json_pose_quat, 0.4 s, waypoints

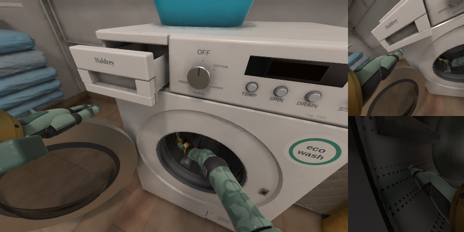R 624 -153 453, 56 82 8, 73 -54 42, 25, tips 47 87 62, 23 120 82, 4 129 85. L 349 50 686, 11 -29 -95, -98 15 -16, 25, tips 47 -87 62, 22 -120 81, 3 -129 86. Head -22 37. Camera 135 -36 882, 74 -29 -61, -37 -93 0
{"right": {"position": [0.624, -0.153, 0.453], "rotation": [0.193, -0.518, -0.440, -0.708], "gripper": 0.025, "thumb": [0.047, 0.087, 0.062], "index": [0.023, 0.120, 0.082], "middle": [0.004, 0.129, 0.085]}, "left": {"position": [0.349, 0.050, 0.686], "rotation": [0.052, 0.634, -0.757, 0.149], "gripper": 0.025, "thumb": [0.047, -0.087, 0.062], "index": [0.022, -0.120, 0.081], "middle": [0.003, -0.129, 0.086]}, "head": [-0.377, 0.644]}

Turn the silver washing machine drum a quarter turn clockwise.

{"right": {"position": [0.618, -0.149, 0.487], "rotation": [0.206, -0.460, -0.441, -0.743], "gripper": 0.010, "index": [0.024, 0.116, 0.086], "middle": [0.007, 0.114, 0.099]}, "left": {"position": [0.349, 0.051, 0.686], "rotation": [0.053, 0.634, -0.757, 0.150], "thumb": [0.048, -0.087, 0.063], "index": [0.022, -0.121, 0.081]}}
